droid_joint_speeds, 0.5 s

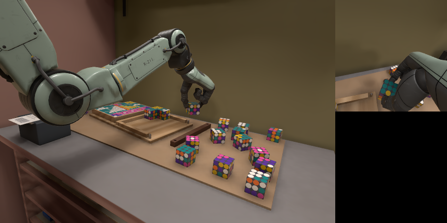R joints 27 20 96 -7 -75 40, 666 -294 114, 30 16 -94, 47 -88 0, 21, tips 19 28 148, 20 82 150, 8 54 76, -13 51 68. Torso joints 682. Base. Camera -70 -377 296, 93 23 -28, 25 -97 4

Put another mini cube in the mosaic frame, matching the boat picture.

[-0.07, 0.06, -0.10, 0.43, 0.04, -0.59, 0.95, 0.000, 0.000, 0.000, 0.000, 0.000, 0.000, 0.000, 0.000, 0.000, 0.000, 0.000, 0.000, 0.000, 0.000, 0.000, 0.000]
